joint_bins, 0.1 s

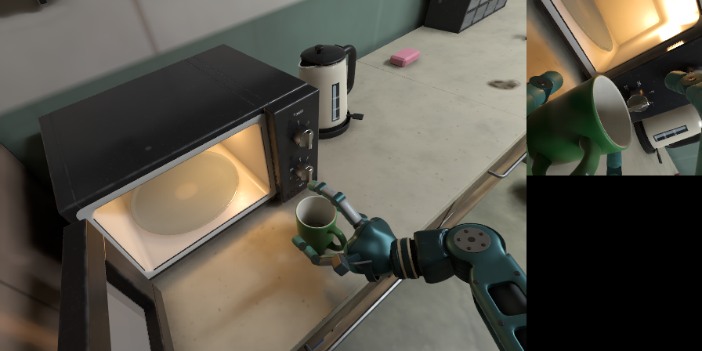R joints -7 -17 100 66 -77 -21, 370 229 42, 67 73 -14, 69 -53 49, 116, tips 0 -67 153, 57 33 152, -58 33 152. Torso joints 812. Camera 52 233 482, 67 19 -72, 15 -98 -13

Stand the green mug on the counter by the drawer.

129 126 143 126 121 140 201 128 128 128 128 128 128 128 128 128 128
